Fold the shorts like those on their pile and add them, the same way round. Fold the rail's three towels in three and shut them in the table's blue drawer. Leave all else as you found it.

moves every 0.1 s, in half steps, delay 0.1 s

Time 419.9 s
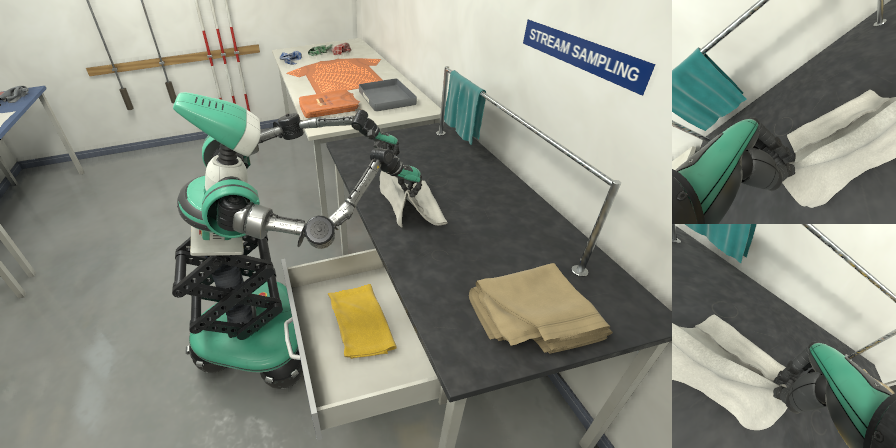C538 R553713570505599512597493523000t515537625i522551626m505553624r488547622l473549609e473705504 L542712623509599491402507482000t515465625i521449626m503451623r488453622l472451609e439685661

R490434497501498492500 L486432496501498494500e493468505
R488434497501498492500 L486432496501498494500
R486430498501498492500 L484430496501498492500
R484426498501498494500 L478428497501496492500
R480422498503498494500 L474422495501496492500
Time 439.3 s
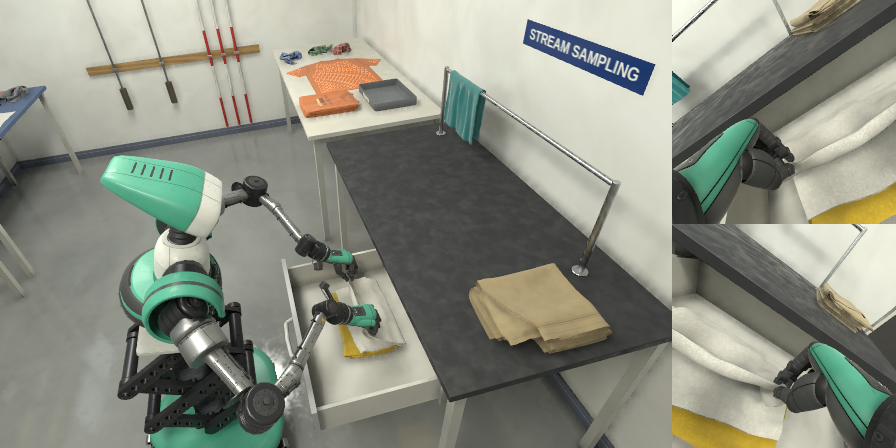C538 R507771462515598515595482526000t515537625i522551626m505553624r488547622l473549609e441724369 L494771514520598494405519477000t515464624i522449626m503451623r488453622l472451609e407711577

R473524493500498502500 L471524490500500502500
R473524491 L473524493
R475524491498498504500 L473524491500500504500
R475520493 L473522493e498504500
R477518493500498504500 L475518493500498504500
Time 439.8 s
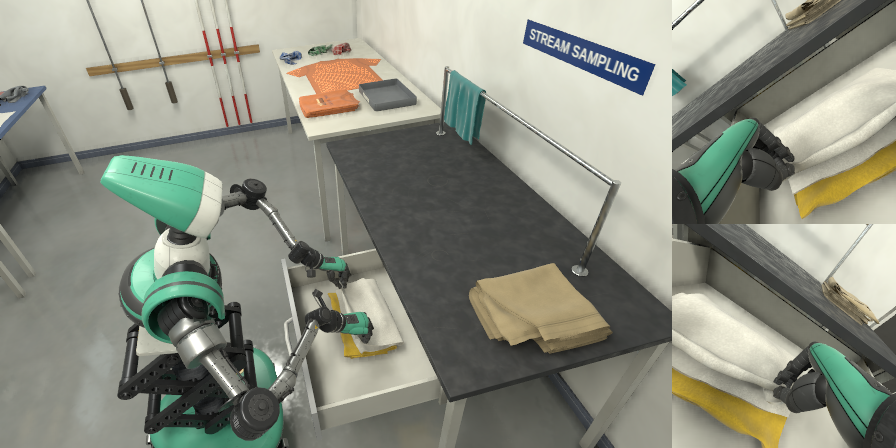C538 R501778460513598514595483527000t515537625i522551626m505553624r488547622l473549609e438725367 L486777512519598493404517477000t515464624i522449626m503451623r488453622l472451609e404714578

R479516493 L477516493
R482512496500498502500 L481512494500500502500
R484510496 L484510496500500502500
R492506497
L496502498
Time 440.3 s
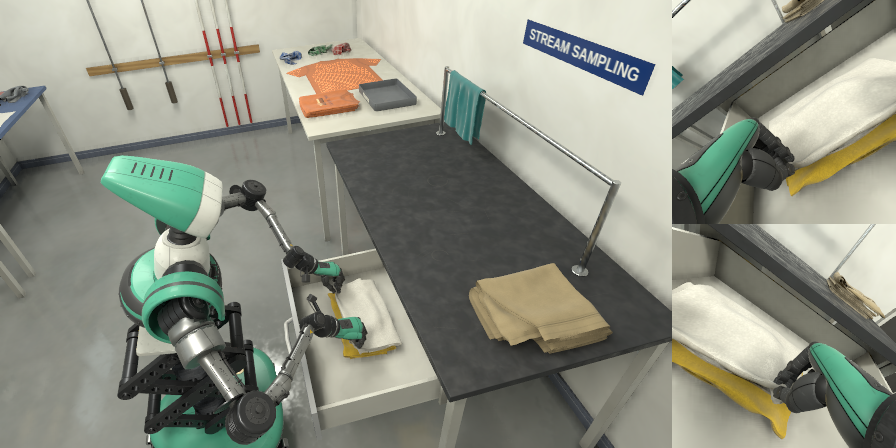C538 R495782458511598514595485528000t515537625i522551626m505553624r488547622l473549609e436725365 L481781510517598493404515476000t515464624i522449626m503451623r488453622l472451609e404715578

hold
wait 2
Rt505541478 Lt506459478
Rt503529486i498486493m500498498r499506501l498506501 L502498500t504470487i498516493m502501499r499494501l499494501
R498498500t501504497i499505499m499510500r499514501l498517501 Lt501495497i499496499m501488501r500486501l497484501
R498496500500500502500t500485500i499517500m499514500r499522500l500520500 Lt500513500i500481499m501483501r499478500l500477500
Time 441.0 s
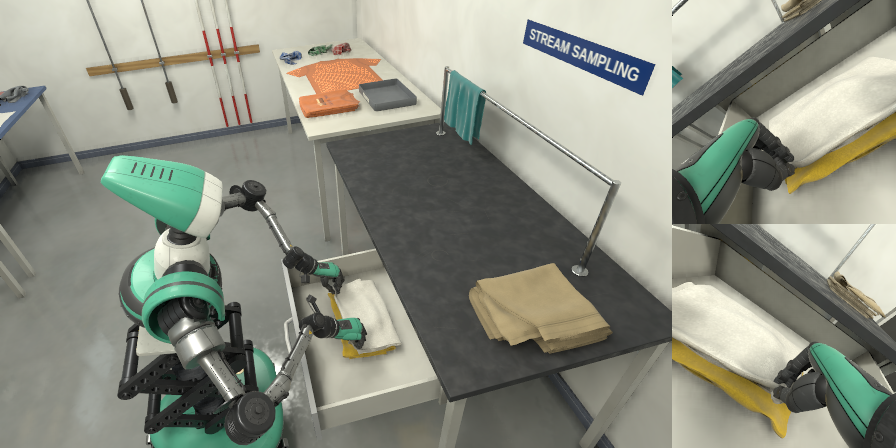C538 R495782458511598514595485528001t515538624i522553626m505554624r487551622l472552610e436725365 L481782510516598493404514476000t514464624i520448626m503449624r487449622l471447610e404716578

R498496498t500482500i499519499m499517501r501516499l501515500 L500496500t501517500i501480499m500480501r500484499l501482499
R500494498t500482500i500518498m500512501r501509499l501508499 L500494502t500517501i501482499m500486501r501492499
R500494500t500493500i500507499m500506501r501505500l501506499 L500492502t500507500i500493500m500494500r501494499l501496499
R498490500t500499500i500501500m500501500r500504500 L498492500t500501500i500499500m500499500
R498486500i500498501 L498486498r500497500
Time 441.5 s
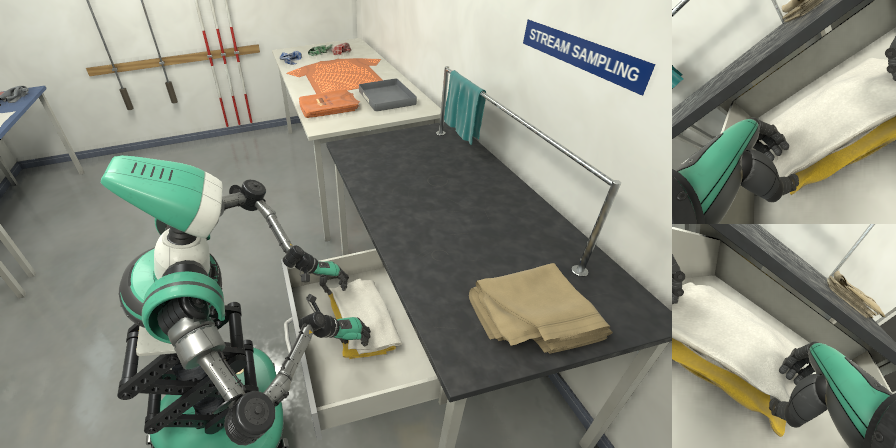C538 R495781458510598514595486528039t515520624i521574624m504573625r488571622l472573609e436724364 L481781510516598493404514476038t515480624i521426625m504427625r488429621l472426609e403715578

R498482500m500499500l500501500 L498482500
R498474500e506486497 L500474500
R500466500500500498500e506482497 L500466502
R502452500500502498500 L501450506500500498500
R504438500500502496500 L505436509502500496500
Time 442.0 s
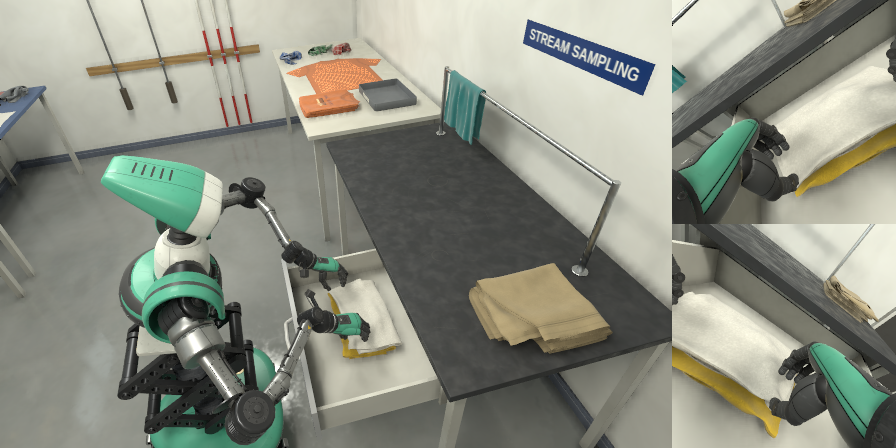C538 R495774458511598514595485528036t515521624i521572625m504572625r488573622l473575609e436722363 L481774510517598493404514476037t515479624i521427625m504427625r488427622l472425609e403713579

R506428499 L505430511502502496500e496466514
R510424499500500496500 L508426513500502496500e496462514
R510428499 L509428511
R510432499502500498500 L509432509500500498500
R512436499502502498500 L511434511
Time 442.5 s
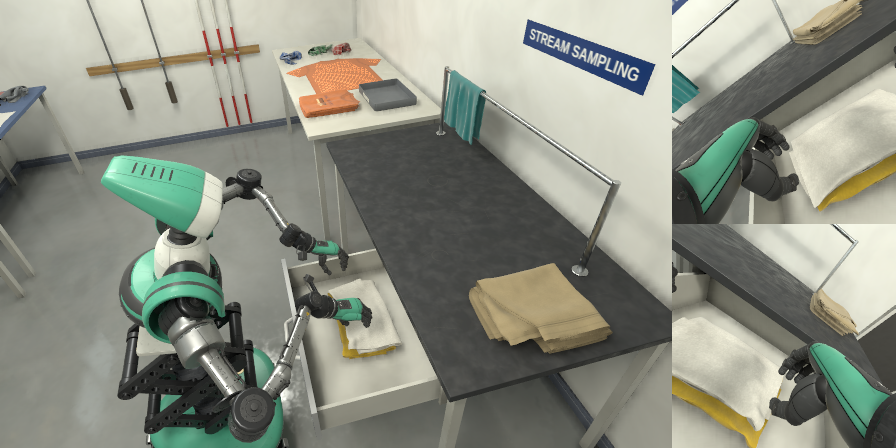C538 R497756458514598515595482527036t515521624i521572625m504572625r488573622l473575609e438717362 L483756513520598493404518477037t515479624i521427625m504427625r488427622l472425609e402705582

R514438500500502496500 L511440511500500496500
R514444500 L511444509500500496500
R512450501500500498500e510482503 L509448509e500474502
R512454501 L509454509
R510462499500500498500 L507462507500498498500
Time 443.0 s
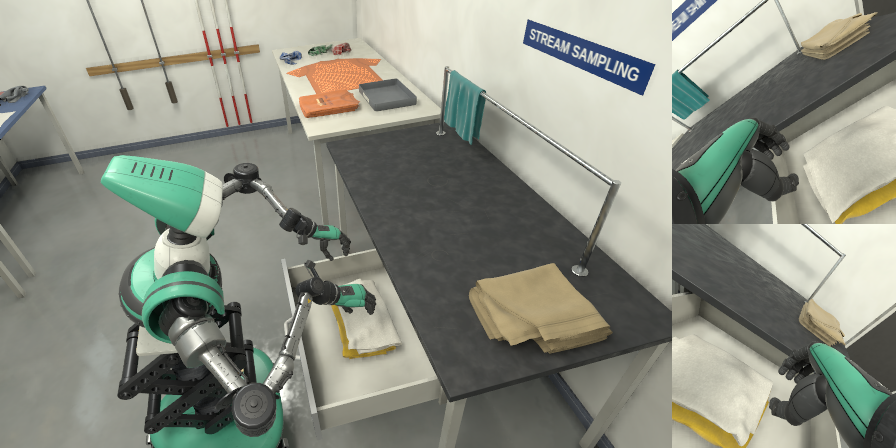C538 R501741458516597515594480526036t515521624i521572625m504572625r488573622l473575609e441713363 L485741516522597494405520477037t515479624i521427625m504427625r488427622l472425609e401699584

R506478499 L503478504
hold
hold
L500500500
R500498500502500500500t500499500i500501500m500501500r500501500l500501500 L502498502t500501500m500499500r500499500l500499500
R506490503506502499500 L505490509497498496500
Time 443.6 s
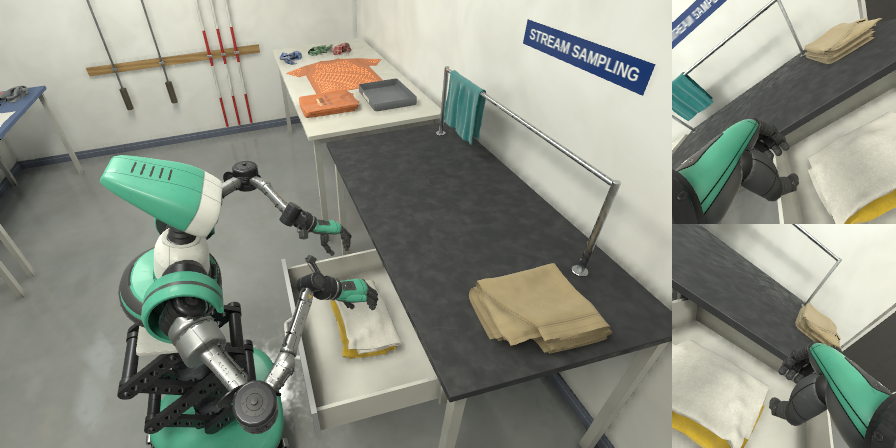C538 R502737458517597515594479526036t515521624i521572625m504572625r488573622l473575609e442711364 L486737517523597494405521476037t515479624i521427625m504427625r488427622l472425609e401697584

R512480503512506497500 L510480515491494493500
R517472506516508498500 L513474522487492488500
R523470507519510496500 L517470526485490488500
R529466510521510496500 L521468529484490486500
R533466510523512495500 L524466531482488484500
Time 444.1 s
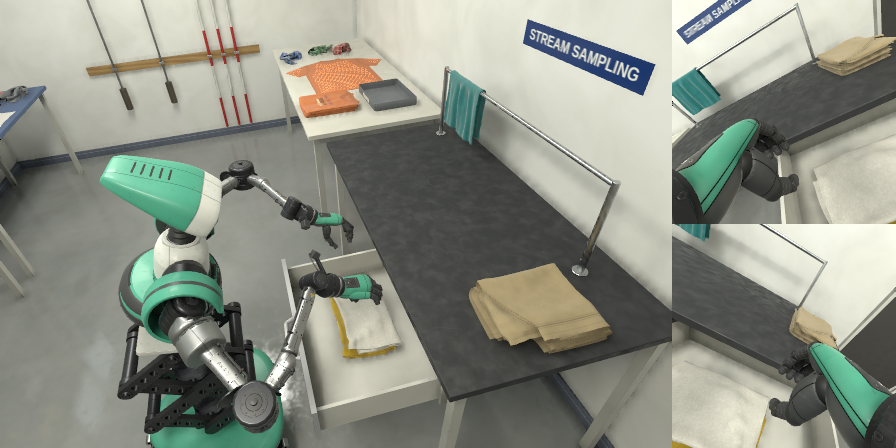C538 R506732459520594527595475517038t515520624i521573625m504573625r488574622l473575609e442711364 L490731521531594487409526468038t515480624i521427625m504426625r488426622l472424609e397697586

R537466513527512495500 L530468534480486483500
R540468515529514495500 L534468536480486481500
R544472515529514495500 L536472537478486481500
R546476516529514493500 L540478537478486481500e489504505
R550484516529516493500e510516519 L544484538478484479500e496506502
